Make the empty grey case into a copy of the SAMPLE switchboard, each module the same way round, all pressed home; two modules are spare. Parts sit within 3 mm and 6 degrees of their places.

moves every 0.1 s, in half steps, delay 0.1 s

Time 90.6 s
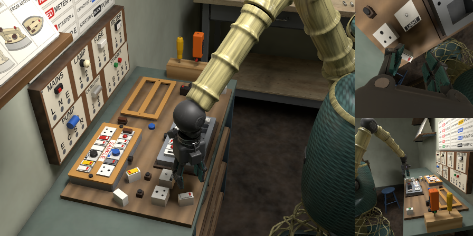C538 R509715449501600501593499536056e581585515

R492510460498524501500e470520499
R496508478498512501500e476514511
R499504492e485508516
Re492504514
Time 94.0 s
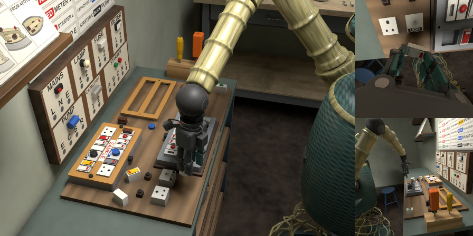C538 R510707460500600500556500583043e571594547

R510500562500430500500e493534590
R510500560502430499500e494538588
R510502560502428499500e496542587
R508500561502428499500e500542585
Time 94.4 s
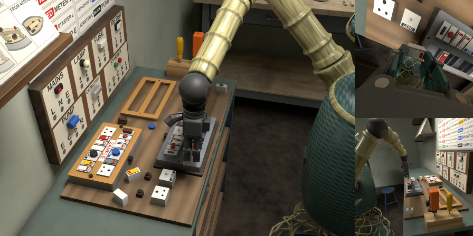C538 R513707474500600500506500600043e569601567

R509500563500428500500e504544584
R509500563500428500500e509544580
R510500562502428499500e512544577
R510500560502428499500e512546572
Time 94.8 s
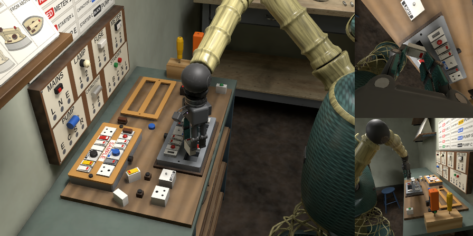C538 R514707488500600499454500589043e570611586

R510500560500430500500e514546572
R509502559501430502500e517544568
R508502557501434502500e519542561
R507506547502444499500e516536548
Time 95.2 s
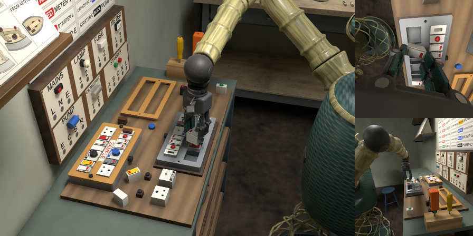C538 R516707501500600499415500553043e574621601

R505512537502456499500e510532537
R504526522502472499500
R502534510500486500500
R501532504
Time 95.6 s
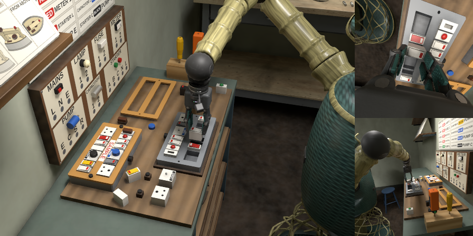C538 R517711508500600500404500527043e576628610

R501524502
R500514500
hold
hold
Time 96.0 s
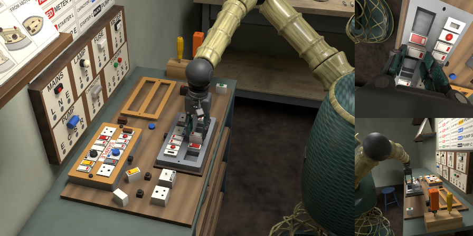C538 R517716508500600500403500526043e575630610

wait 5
R502502499
R502506499
R500508500
R500510500
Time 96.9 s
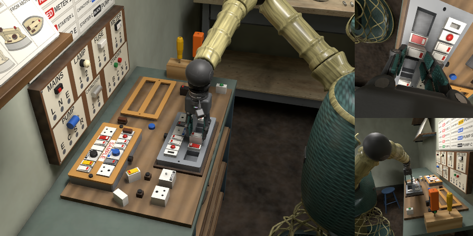C538 R518716508500600500404500526043e575630610

R502510499e494510502
R502510499
R500512500
R500512500
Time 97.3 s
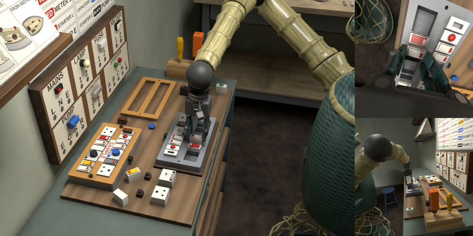C538 R518718508500600500404500526043e574631611

R500510500
R502510499
R501512497
R499512498
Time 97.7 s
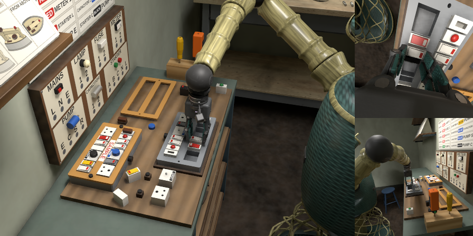C538 R518721508500600500404500526043e573632611

R500512500
R500510500
hold
R500500500
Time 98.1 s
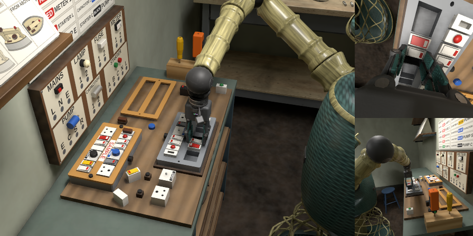C538 R518723508500600500404500526043e573633610

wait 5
R500500500500500500510
R500500500500500500509
R499498498
R499498498
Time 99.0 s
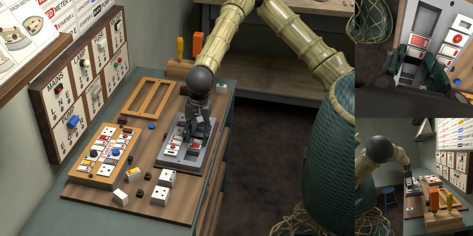C538 R518723508500600500404500526053e573633611

hold
hold
R500494500
R500488500
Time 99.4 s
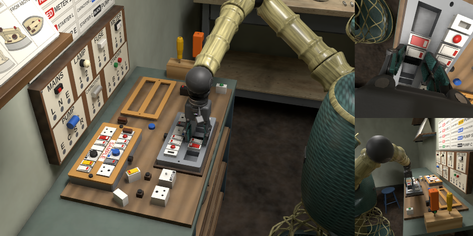C538 R517723508500600500404500526052e573633610

R502478499
R499470496500500500504
R492466484
R484470468e481488473
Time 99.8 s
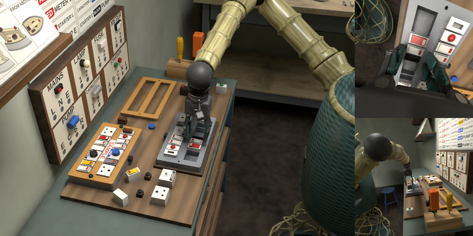C538 R517717508500600500404500526056e574630610

R472478442e460490451
R460488421e444490429
R451496403e433492412
R447498394e431496402
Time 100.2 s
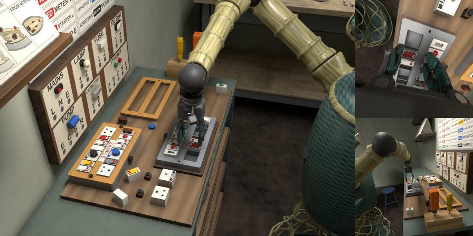C538 R510713494500600500404500526056e567628600

R446500390e432502397
R445502388e437504395
R443504389e440508392
R446506390e446514394
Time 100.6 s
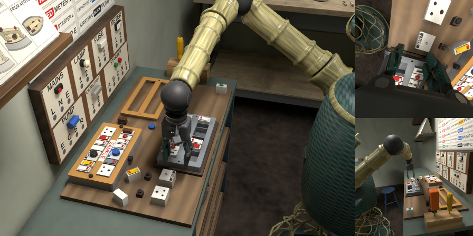C538 R499714471501600500404501526056e552628578

R451510403e454518406
R460516421e464518422
R472516447e476516447
R484510468501498502500e486510469
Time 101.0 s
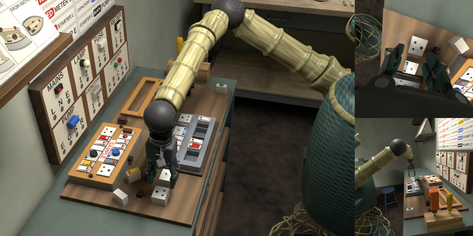C538 R489716451501600500403501526056e542631558

R493504486
hold
hold
hold
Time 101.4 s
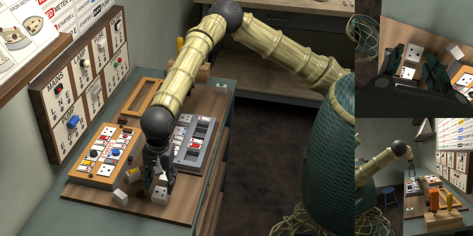C538 R488717448500600501403500525056e540633553

R500500500
hold
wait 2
R500512500
R499524498
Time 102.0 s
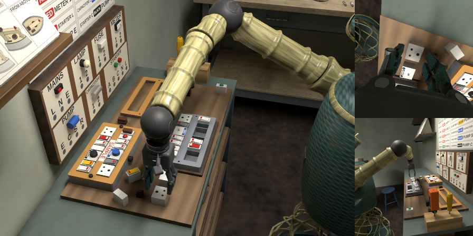C538 R488717448500600501403500525056e540633553

R499532498498502501500
R500530500
R502524499500500500500
R502516499e494512500
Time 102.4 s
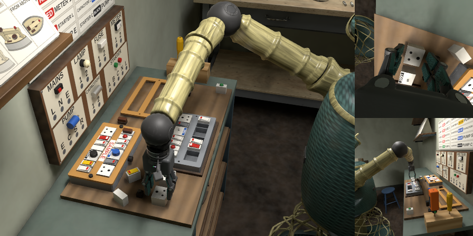C538 R487724448500600500404500526056e539635553

R500510500
R500504500
hold
R502500499500500500474
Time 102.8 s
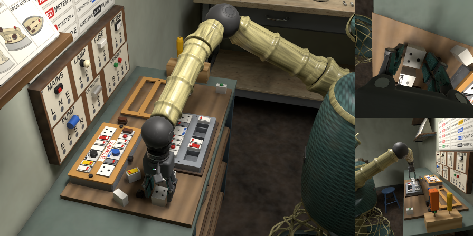C538 R487726448500600500403500526056e538636553

R500500500
hold
hold
hold
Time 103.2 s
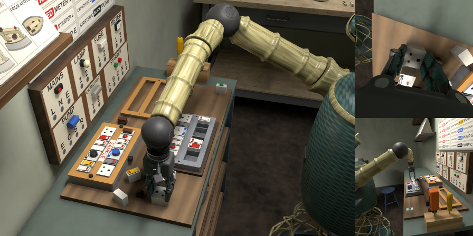C538 R487726448500600500403500526043e538636553

hold
R500490500
R501478502
R509460512
R516444526e522472530
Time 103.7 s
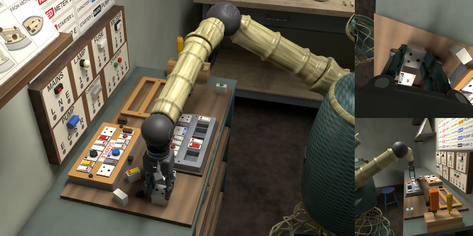C538 R488723448500600500403500526043e538635553

R529436549e534468556
R543442569e543466574
R554456589e551470592
R560472599e557478600
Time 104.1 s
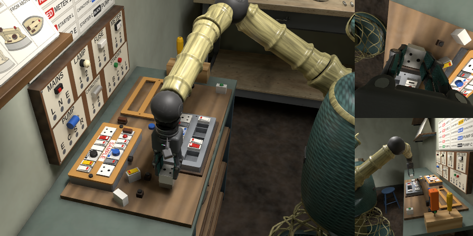C538 R495710460499600500403499526043e546628564

R562486603e559486602
R560496599e557494596
R550504584e549498580
R539512564e537504559
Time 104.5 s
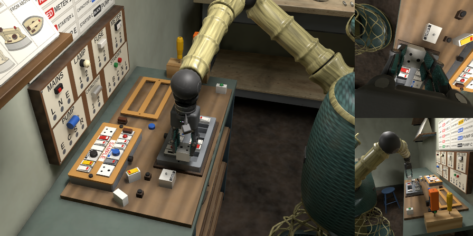C538 R508708481499600500403499526043e558625585

R523524538
R513534519
R505532507
R501524502
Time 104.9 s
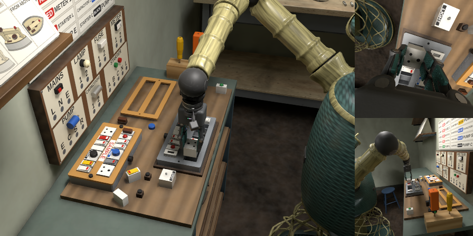C538 R512713489500600500403500526043e563626594

R500514500
R502506499
hold
hold
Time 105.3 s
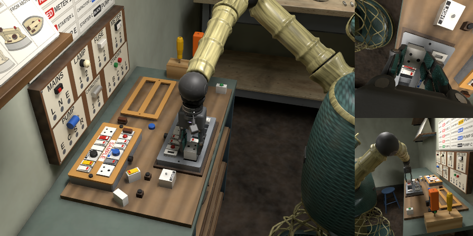C538 R512716489500600500403500526043e562627594

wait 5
R499504498
R499508498
R500510500e495510504
R500510500
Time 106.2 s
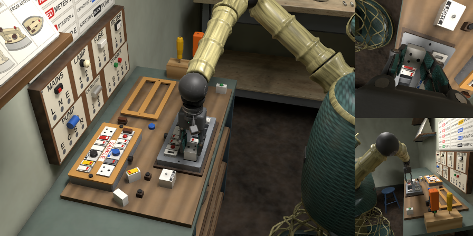C538 R512717489500600500403500526043e562627594

R500510500
R502510499
R502512499
R500512500
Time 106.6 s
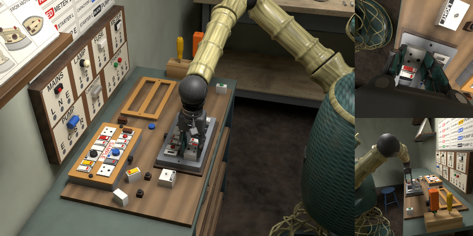C538 R512719489500600500403500526043e561629594

R500512500
R500510500
R500510500
R500512500
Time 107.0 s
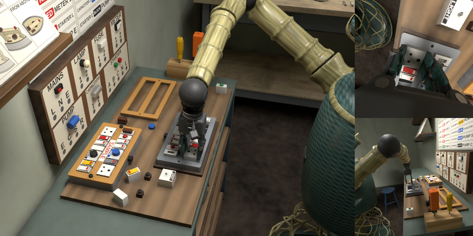C538 R512722489500600500403500526043e560629594

R500510500
hold
R500500500
hold
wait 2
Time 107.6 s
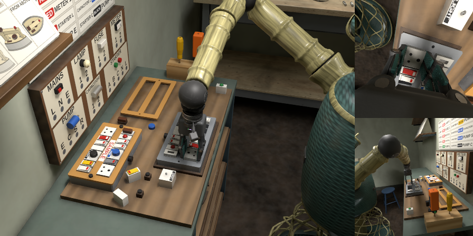C538 R512723489500600500403500526043e560630594

hold
hold
R500500500500500500510
R500500500500500500509
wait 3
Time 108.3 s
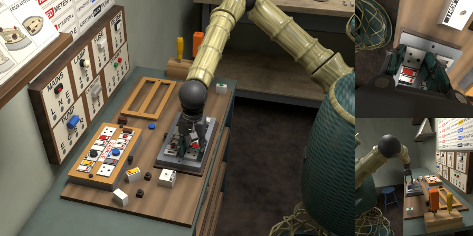C538 R512723489500600500403500526052e560630594

hold
R500490500
R500478500
R499464498
R496458495500502500497
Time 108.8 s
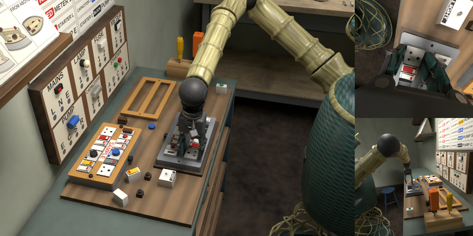C538 R512720489500600500403500526052e561629594

R482462487500504500500e500488487
R467476474500508500500e484496474
R443490457500514500500e467500451
R425496443500518500500e454502429
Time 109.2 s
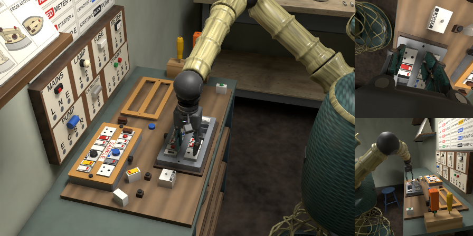C538 R507713485500600500405500530049e561626591

R411498433500522500500e448506417
R402500428500524500500e446510407
R399502424501524502500e447516403
R401502424501524502500e450520401
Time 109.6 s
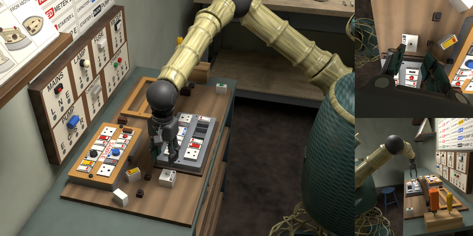C538 R488713471501600500411501546049e550627573

R402500426499526503500e454522400
R405502429499524503500e459526402
R420510440501520502500e466528415
R436516454501516504500e472528431
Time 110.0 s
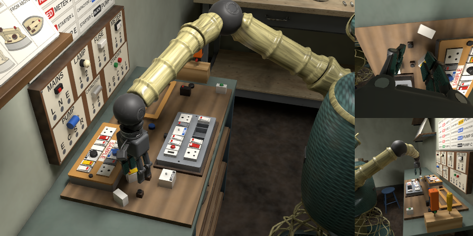C538 R467713455501600500420501561049e540633552

R459516470500510504500
R477514483499506503500
R491508493
R497504497
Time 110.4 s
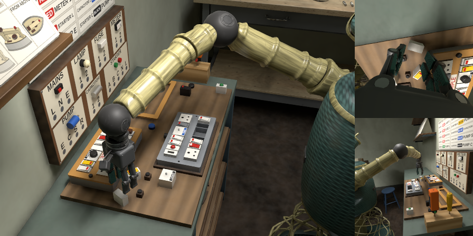C538 R459716449501600500425501566049e535638541

R500502500
hold
hold
hold
hold
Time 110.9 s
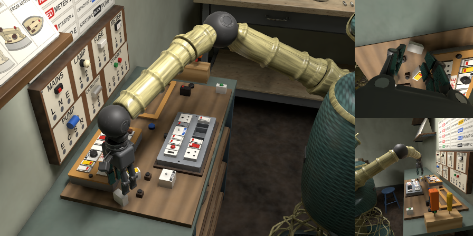C538 R459717449500600500425500566049e535638541

R500510500
R500524500
R502532499
R500532500
R500524500
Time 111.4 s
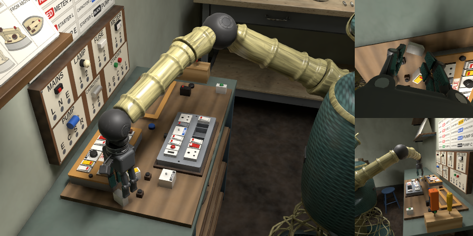C538 R459721449500600500425500566049e534639540

R500516500
R502508499
R502504499
R500502500
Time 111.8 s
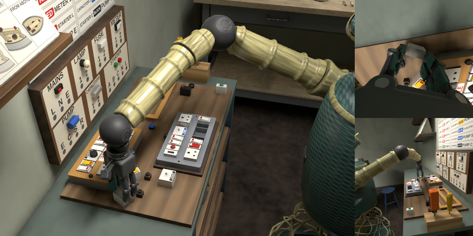C538 R459725449500600500425500566049e533641540

R500500500500500500481e500506504
R500500500
hold
hold
